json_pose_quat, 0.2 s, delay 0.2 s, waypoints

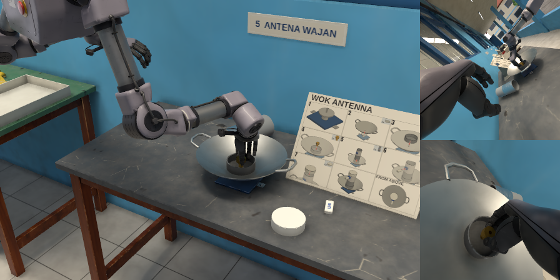R 421 -321 863, -1 0 -100, 65 76 -1, 19, tips 12 30 124, 22 65 125, 5 64 125, -12 59 121, -31 60 109. L 356 172 1069, 38 -39 -84, -27 82 -50, 49, tips 15 -15 124, 23 -79 125, 5 -79 125, -14 -79 122, -35 -80 109. Base. Camera -457 -1244 1642, 55 68 -49, 77 -64 -2
{"right": {"position": [0.421, -0.321, 0.863], "rotation": [0.004, -0.346, -0.938, 0.003], "gripper": 0.019, "thumb": [0.012, 0.030, 0.124], "index": [0.022, 0.065, 0.125], "middle": [0.005, 0.064, 0.125], "ring": [-0.012, 0.059, 0.121], "little": [-0.031, 0.060, 0.109]}, "left": {"position": [0.356, 0.172, 1.069], "rotation": [0.158, -0.185, 0.941, -0.236], "gripper": 0.049, "thumb": [0.015, -0.015, 0.124], "index": [0.023, -0.079, 0.125], "middle": [0.005, -0.079, 0.125], "ring": [-0.014, -0.079, 0.122], "little": [-0.035, -0.080, 0.109]}, "base": [0.000, 0.000, 0.000]}

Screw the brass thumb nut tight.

{"right": {"position": [0.421, -0.319, 0.864], "rotation": [0.000, -0.679, -0.734, 0.001], "gripper": 0.004, "thumb": [0.022, 0.076, 0.098], "index": [0.020, 0.038, 0.113], "middle": [0.005, 0.049, 0.118], "ring": [-0.012, 0.059, 0.122]}, "left": {"rotation": [0.154, -0.181, 0.942, -0.236], "gripper": 0.050, "thumb": [0.015, -0.014, 0.124], "ring": [-0.014, -0.080, 0.122]}, "base": [0.000, -0.001, 0.000]}
